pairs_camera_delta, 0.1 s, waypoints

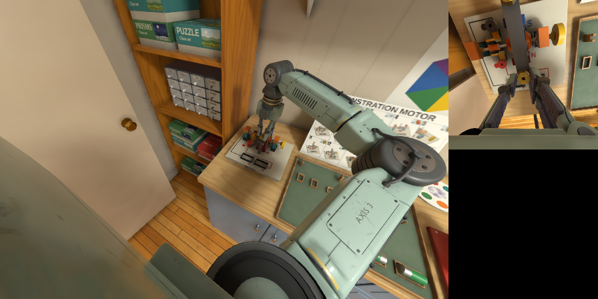R 171 -69 648, 0 69 72, 75 48 -46, 23. Base. Camera 563, 0 -69 -72

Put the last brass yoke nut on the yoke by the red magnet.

position x=+0 y=+0 z=+0 rotation rx=+0.0 ry=+19.0 rz=+19.8 grip=-10 | base forward=+0 left=+0 turn_left=+0.0
